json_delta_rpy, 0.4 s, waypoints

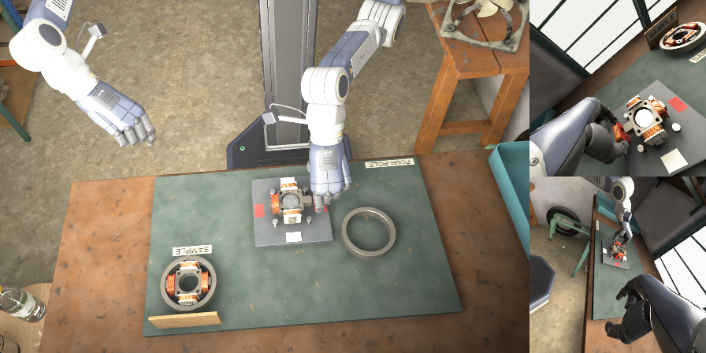R 380 -350 958, 0 0 -100, 50 87 0, 27, tips 15 18 124, 14 76 125, 6 44 74, -10 40 66, -22 40 59. L 503 5 863, 1 0 -100, -100 0 -1, 16, tips 15 -26 124, 14 -69 125, 7 -45 63, -10 -43 56, -22 -42 51. Camera 923 -97 1644, -53 0 -85, 7 100 -4

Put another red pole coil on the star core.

{"right": {"position": {"x": 0.1, "y": 0.0, "z": 0.0}, "grip": 0.27, "thumb": {"thumb_x": 0.1, "thumb_y": -0.1, "thumb_z": 0.0}, "index": {"index_x": 0.0, "index_y": -0.2, "index_z": 0.0}, "middle": {"middle_x": 0.0, "middle_y": 0.0, "middle_z": 0.1}, "ring": {"ring_x": 0.0, "ring_y": 0.9, "ring_z": -0.7}, "little": {"little_x": 0.2, "little_y": 0.0, "little_z": 0.0}}, "left": {"position": {"x": 0.6, "y": -7.6, "z": 0.5}, "grip": 0.01, "thumb": {"thumb_x": 1.3, "thumb_y": -21.4, "thumb_z": -5.9}, "index": {"index_x": 3.3, "index_y": 21.0, "index_z": -6.1}, "middle": {"middle_x": 0.0, "middle_y": 0.0, "middle_z": -0.1}, "ring": {"ring_x": -0.2, "ring_y": -0.3, "ring_z": -0.4}, "little": {"little_x": 0.8, "little_y": 0.9, "little_z": 0.8}}}
